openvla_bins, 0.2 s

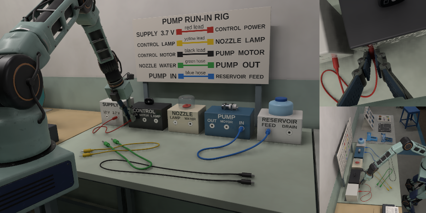R -133 46 1282, 25 77 59, 89 5 -45, 12. Base. Camera 416, -6 -97 -25

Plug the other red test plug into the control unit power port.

127 128 127 128 128 128 0 128 128 128
